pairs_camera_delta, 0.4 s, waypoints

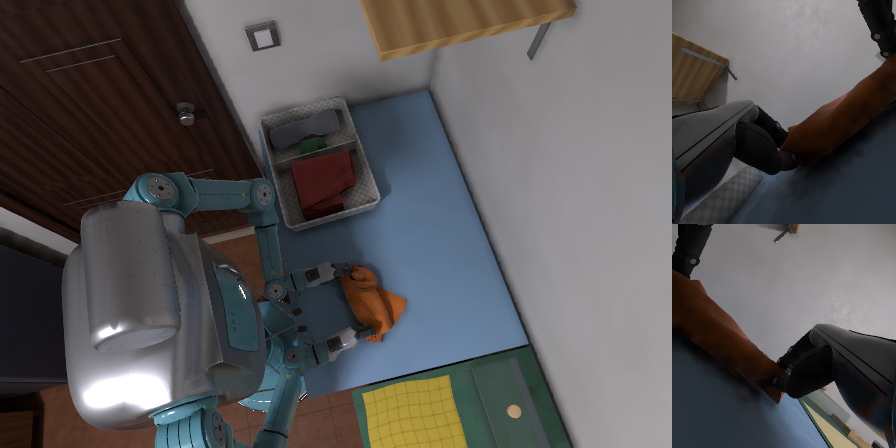R 94 311 1168, 77 -2 64, 55 -49 -68, 5, tips 15 33 124, 21 52 126, 5 53 127. L 35 148 1238, 77 -1 64, -55 49 67, 5, tips 16 -32 124, 22 -52 126, 6 -53 127. Base. Camera 2044, -7 -37 -93

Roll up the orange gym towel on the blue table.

R: position x=+0 y=-1 z=-4 rotation rx=-0.1 ry=-0.3 rz=+0.2 grip=+24 thumb thumb_x=+0 thumb_y=-9 thumb_z=+0 index index_x=+0 index_y=+19 index_z=+0 middle middle_x=-1 middle_y=+17 middle_z=-2 | L: position x=+0 y=-1 z=-4 rotation rx=+0.1 ry=+0.1 rz=+0.0 grip=+24 thumb thumb_x=-2 thumb_y=+9 thumb_z=+0 index index_x=-1 index_y=-19 index_z=+0 middle middle_x=-2 middle_y=-17 middle_z=-2 | base forward=+0 left=+0 turn_left=+0.0
